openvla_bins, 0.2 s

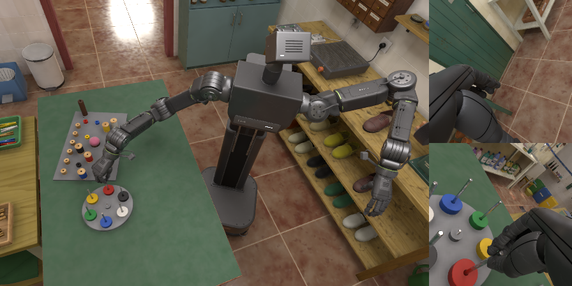R -452 154 1130, -20 66 73, -56 53 -64, 0, tips 12 31 105, 20 43 105, 6 44 105, -8 34 55, -18 33 49. L 533 202 968, -12 59 79, 18 -77 61, 81, tips 13 10 103, 18 -89 104, 3 -90 105, -11 -90 102, -24 -88 86. Base. Camera 1156, 12 -60 -79

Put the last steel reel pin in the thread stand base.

129 127 128 128 128 128 0 128 128 128 128 128 128 128 128 128 128 128 128 128 128 128 128 128 128 128 128 128 255 128 128 128 128 128 128 128 128 128 128 128 128 128 128 128 128 128 128
